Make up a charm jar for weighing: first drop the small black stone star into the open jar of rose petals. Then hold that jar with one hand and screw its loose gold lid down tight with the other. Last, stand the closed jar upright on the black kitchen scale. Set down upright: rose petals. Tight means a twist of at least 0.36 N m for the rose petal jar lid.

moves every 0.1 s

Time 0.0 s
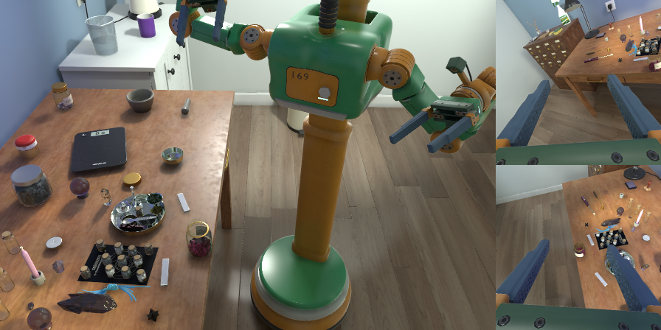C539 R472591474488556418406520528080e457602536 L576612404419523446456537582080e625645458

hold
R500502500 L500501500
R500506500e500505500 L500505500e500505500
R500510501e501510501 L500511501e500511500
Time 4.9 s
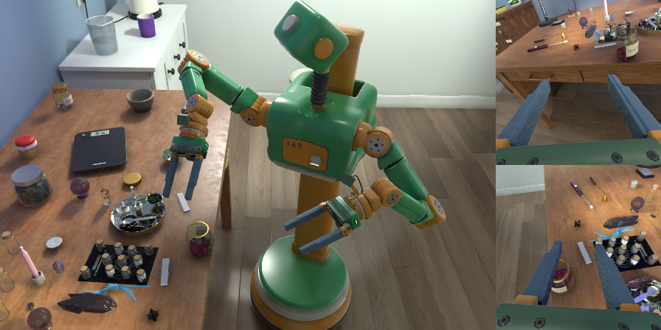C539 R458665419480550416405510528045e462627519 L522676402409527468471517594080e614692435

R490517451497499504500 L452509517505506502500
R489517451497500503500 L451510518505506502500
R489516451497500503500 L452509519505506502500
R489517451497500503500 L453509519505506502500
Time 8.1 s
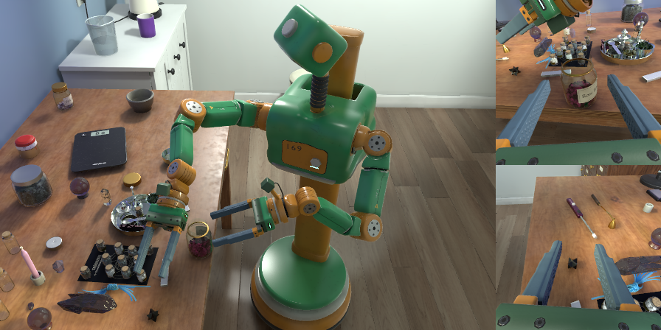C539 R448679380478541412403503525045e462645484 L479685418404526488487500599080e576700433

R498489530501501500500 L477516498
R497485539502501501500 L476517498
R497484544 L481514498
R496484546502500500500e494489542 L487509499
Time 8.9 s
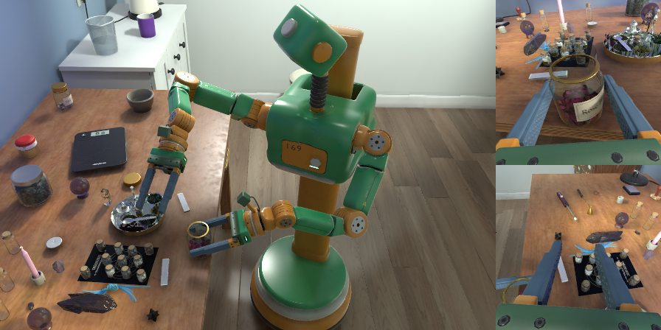C539 R444666414476544413404502528045e455643519 L465694416404526488488500599068e567699436

R497483545502501500500 L501500501500499500460
R497485542 L501500500500500500490
R498488536503500500500 L502500500500500500490
R498491527 L501500500500500500490
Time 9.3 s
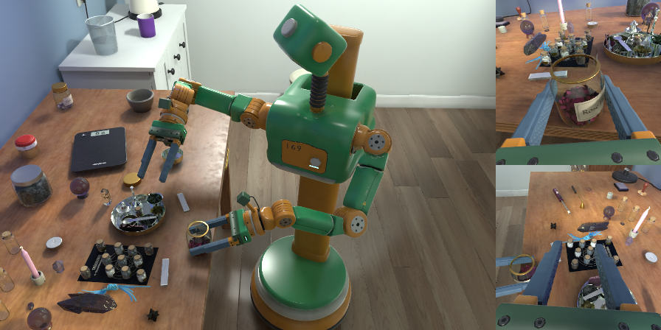C539 R443658434475546415404501528045e455653531 L465694416404526488487500599060e567699436

R499494518
R500497511
hold
hold
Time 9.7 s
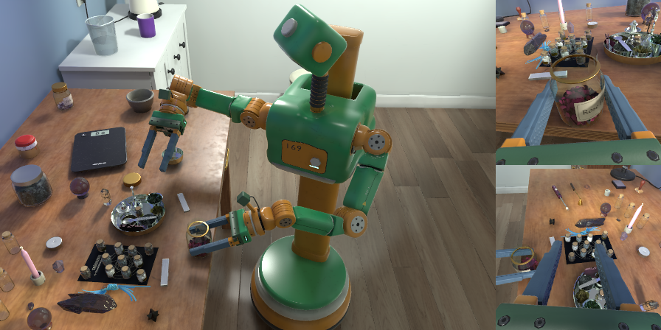C539 R442656439475547415404501528045e455657532 L465694416404526488487500599060e567699436

hold
hold
hold
R502498501
hold
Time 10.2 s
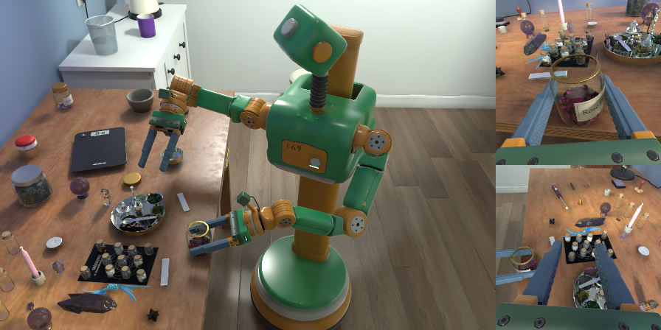C539 R442656439475547415404501528045e455656532 L465694416404526488487500599060e567699436

hold
R501500500
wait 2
R501499501500501500500
R500499501499501498500
R499499502498502495500
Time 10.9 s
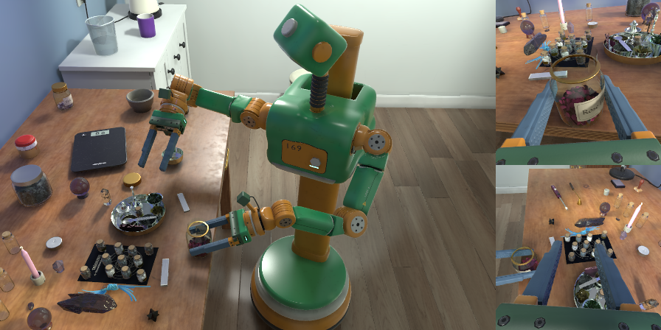C539 R442656439475547415404501529045e455656532 L465694416404526488487500599060e567699436

R497499503497503492500
R497498503495503489500
R497498503494503486500
R498498502494503484500
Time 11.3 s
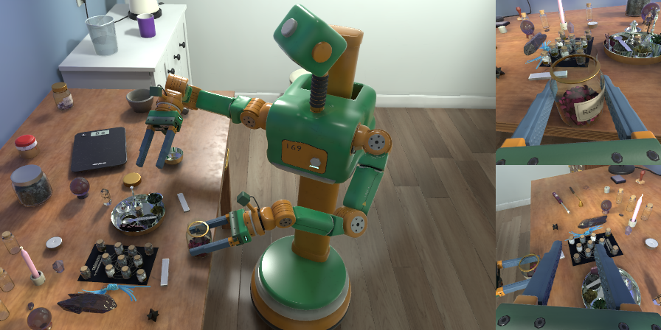C539 R440656440479545413408520533045e455660533 L465694416404526488487500599060e567699436

R500497500493503482500e499512497 Le499500501
R503497498492502480500
R508495494492500478500e496514489
R511493491493498477500e496512487
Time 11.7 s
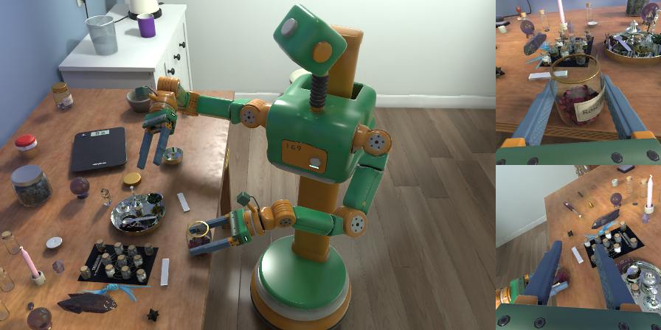C539 R441654439489540409419550531045e455665531 L465694416404526488487500599060e567699436

R515490488493496478500e496510485
R519490486493494479500e496508483
R521489484495493481500e496506481
R520490480497493486500e496503478
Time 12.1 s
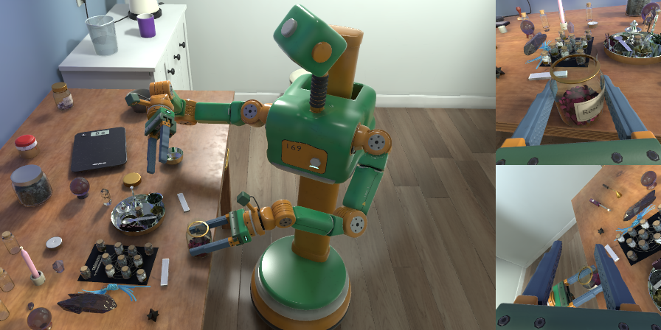C539 R448650433508531405438576520045e453668523 L465694416404526488487500599060e567699436

R515497474499495495500e496499473
R507508468503498508500e497498468
R498517463505500520500e499497466
R492521463506501529500e501495469
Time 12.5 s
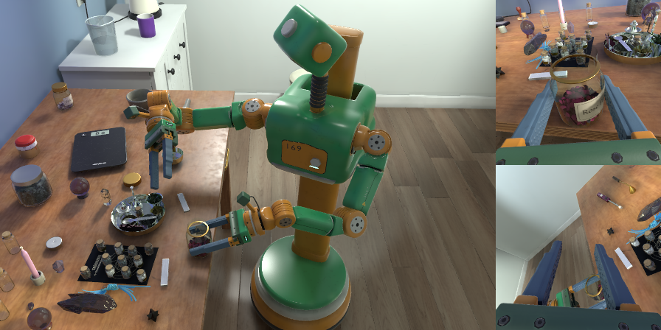C539 R451653419510536407431570519045e452668510 L465694416404527488487500599060e567699436

R490520467507502533500e502491473
R489515472507502534500e503490476
R489509477506502533500e504492478
R491504482505501529500e504493482
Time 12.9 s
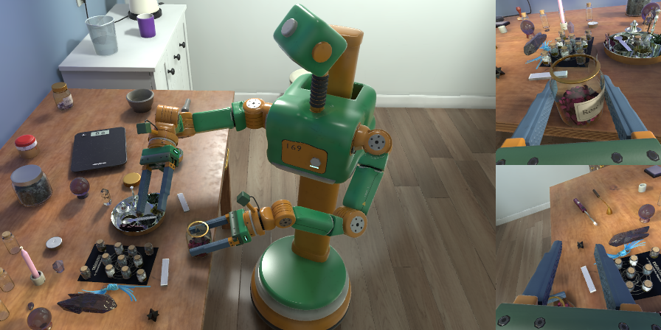C539 R447660407492545411409532525045e453664499 L465694416404526488487500599060e567699436

R494500487504501523500e503493486
R495498492503501517500
R497498496501501510500
R500499499500500504500
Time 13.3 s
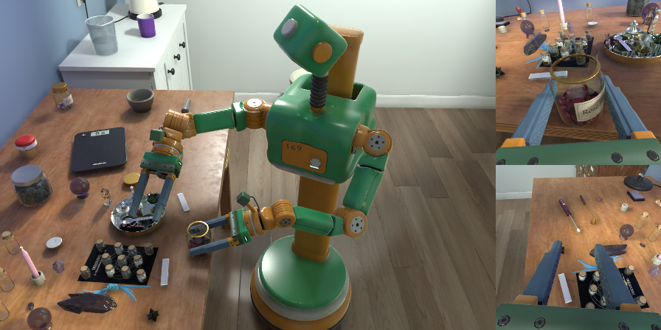C539 R444660402477546414404502527045e454661494 L465694416404526488487500599060e567699436

hold
hold
R503503495 L503493500
R505506487 L507487500
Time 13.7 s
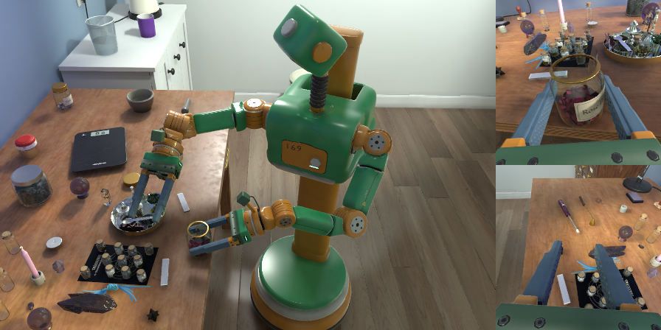C539 R444660400476545414404500527045e454662494 L465694416404527488487500599060e567699436

R508512477 L520487500
R510518469 L534491500500501501500
R511524464 L539495499
R510530465500501499500 L536498500
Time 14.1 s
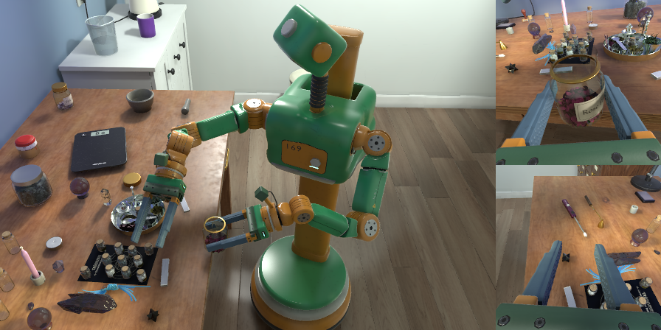C539 R448668387476546414404500527045e459664484 L477690415404526488488500599060e577701434

R507537470 L526498500500501500500
R504540476 L515498500
R502539484 L507499501
R500534491
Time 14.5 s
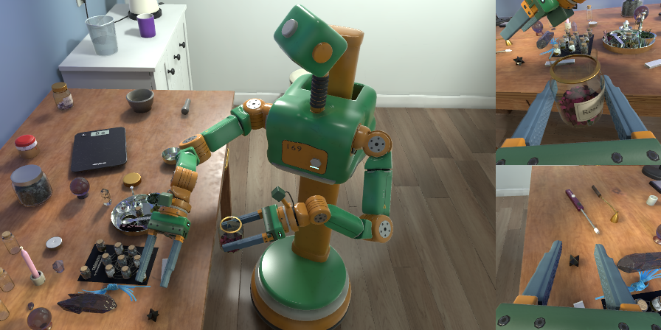C539 R449685376476546414404501527045e464670477 L485689415404526489489500599060e583701433

R500525496
R501515498
R501506500
hold
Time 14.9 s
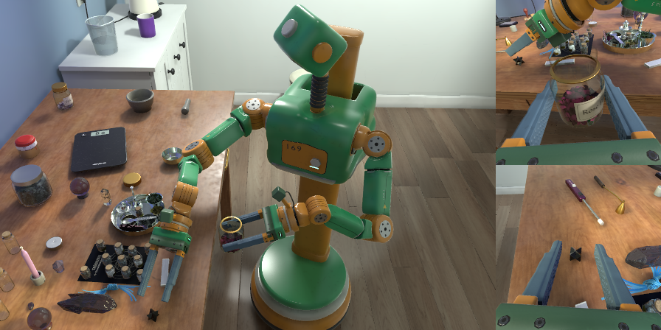C539 R449692374476546414404501527045e466673476 L485689415404526489489500599060e584701433

hold
hold
hold
R500507497501500500500
R500514492
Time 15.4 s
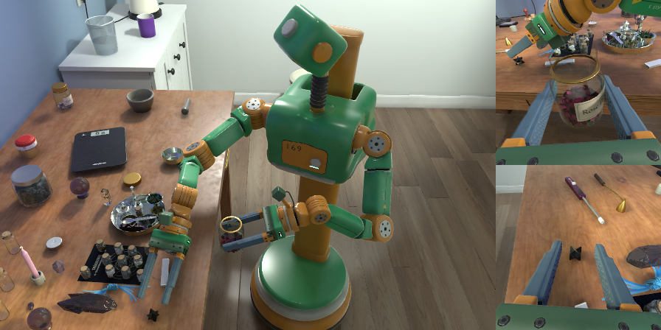C539 R449694373476546415404501527045e467673475 L485689415404526489489500599060e584701433

R500517490502501500500
R500518491502501500500
R501514493501500500500
R500509496
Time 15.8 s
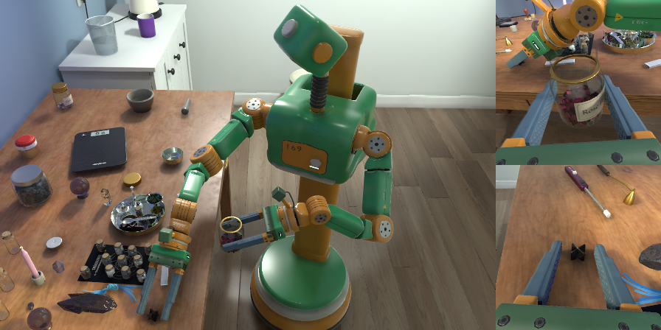C539 R448701369476548416404500528045e472673470 L485689415404526489489500599060e584701433

R500504499
hold
hold
R502500502500500500460
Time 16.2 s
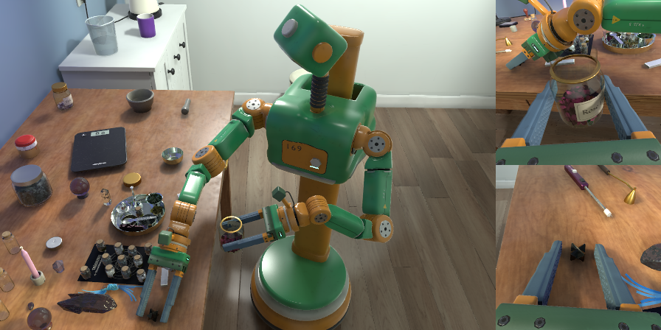C539 R448702368476548416404500528045e474673469 L485689415404526489489500599060e584701433

R502500502500500500460
R502500501500500500465
hold
hold
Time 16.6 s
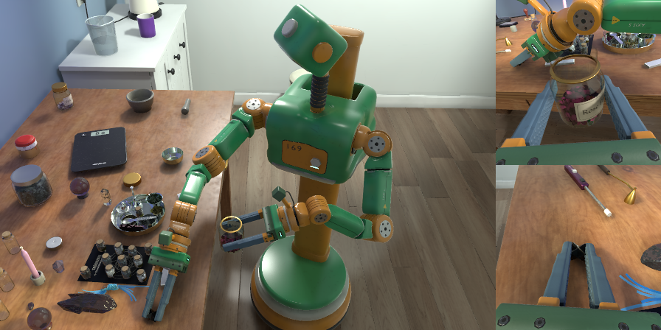C539 R448702368476548416404500528018e474673469 L485689415404526489489500599060e584701433

hold
R502493503 L496499505500501500500
R502484504 L490499510
R502471507 L484499516500502501500
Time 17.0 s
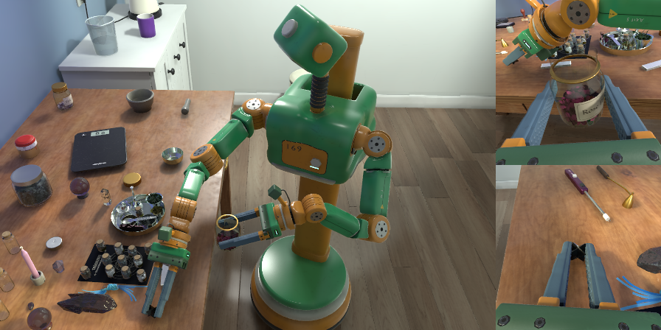C539 R448697369476548416404500528018e473672470 L482689418404526490490500599060e581701433

R503460509 L479499521500503501500
R504453510 L477498523500503500500
R505451512501499500500 L477498523500503500500
R508455519502499499500 L478499523500504500500
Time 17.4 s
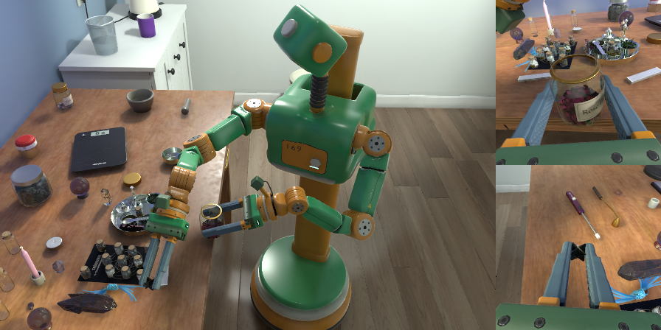C539 R450677374476549416404500527018e468665472 L471689427404526495494500600060e572701436

R511461528504498499500 L480499521500504500500
R514474538506497499500 L485498516
R517487546509497498500 L491498511500501501500
R518497549510497498500 L496499506
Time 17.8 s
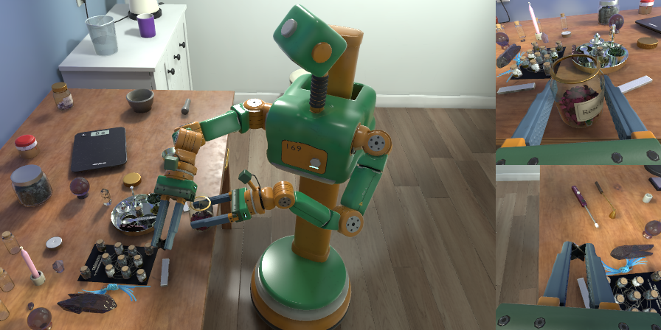C539 R455668391479557421403499525018e461660480 L465689433403526498498499600060e566700439

R518502550511496497500
R518504550512496497500
R518504550512496497500
R519504550512496497500
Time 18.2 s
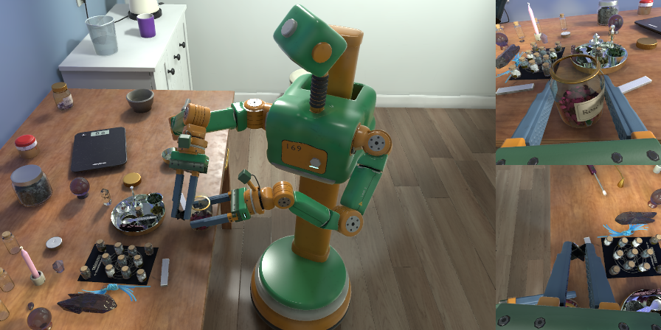C539 R463669413486569429402500520018e456659491 L464689433403526498498499600060e565701439

R518504549511496498500
R516506544510497498500
R514508537509497498500
R510508524506498498500
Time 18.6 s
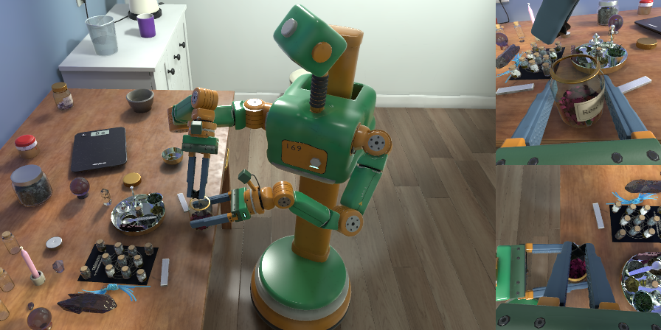C539 R468671429490577437401500516018e453658499 L465689433403526498498499600060e565701439

R506508513
hold
R502502502
hold
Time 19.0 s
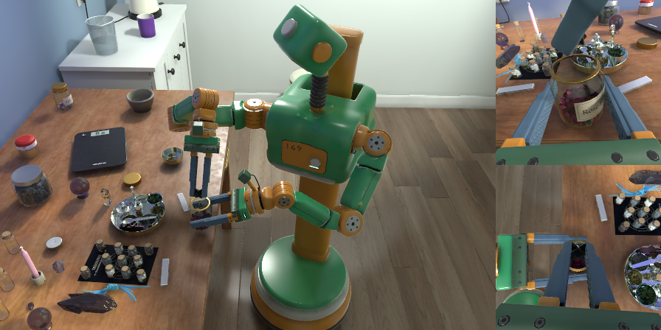C539 R469673433491579439401501515018e452658501 L464689433403526498498499600060e565701439

hold
R502499500500500500540
R502499500500500500540
R501500500500500500540
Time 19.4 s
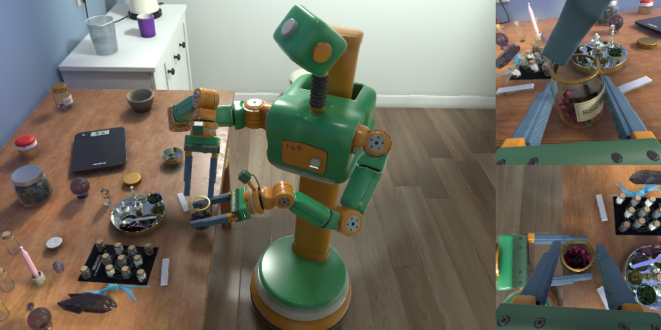C539 R470673432491579439401501515057e452658501 L465689433403526498498499600060e565701439

R501500501500500500528
hold
hold
hold
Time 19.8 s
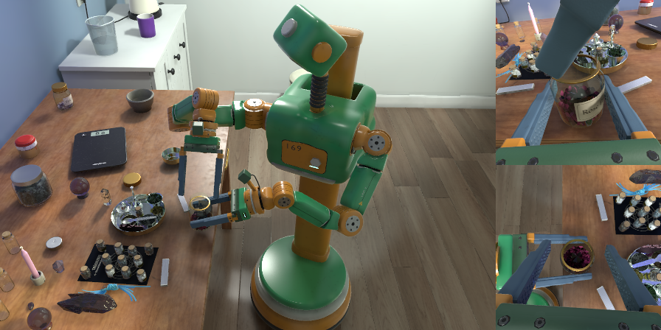C539 R470673433491579439401501515076e452658501 L465689433403526498498499600060e565701439

hold
hold
hold
hold
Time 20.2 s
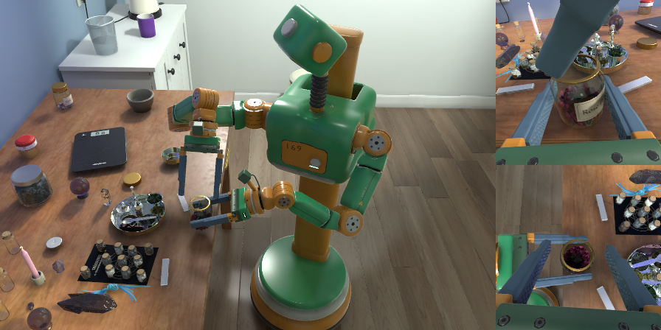C539 R470673433491579439401501515076e452658501 L465689433403526498498499600060e565701439

R499494503
R494489507500501500500
R484489517501505500500
R473493527502509500500
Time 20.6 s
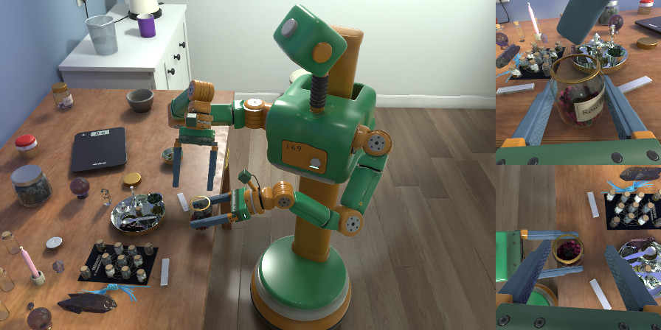C539 R464669438489580440402501520076e452657503 L465689433403526498498499600060e565701439

R466497533502511500500
R464501536502513499500
R463502537503514499500
R463502537503515500500
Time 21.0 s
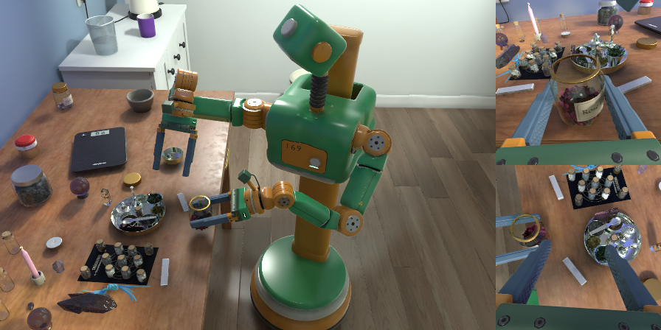C539 R448670453480582446408502538076e452658518 L464689433403526498498499600060e565701439

R463502537503515500500
R463503538503514500500
R462503538503514499500
R462502538503515499500
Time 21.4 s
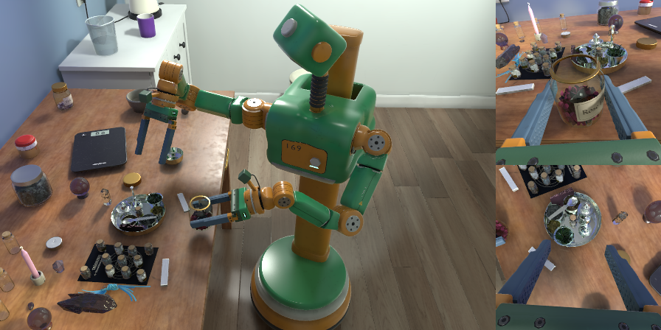C539 R431671470471584454418503557076e455658530 L465689433403526498498499600060e566701439

R463502538504515500500
R464505536504514500500
R469517529503512500500
R476530522502509501500e512501525
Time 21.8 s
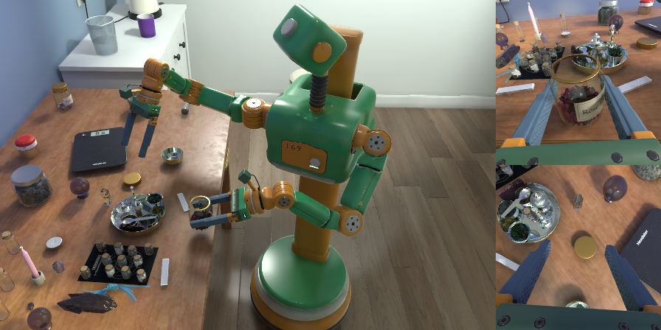C539 R417676483465586463429501571076e458657537 L465689433403526498498499600060e566701439

R486535512
R495534503501502501500
R500526500
R501516500
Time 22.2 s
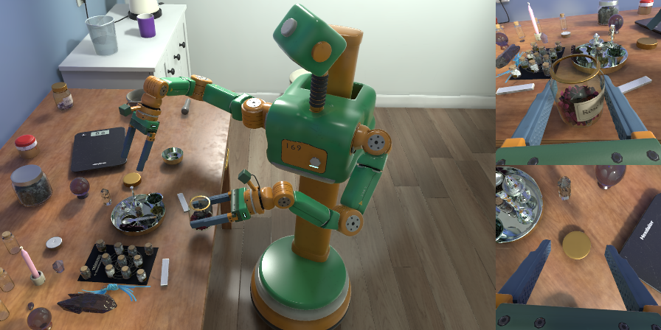C539 R414689485463586465431500573076e462658545 L465689433403526498498499600060e566700439

R501507500
hold
hold
hold
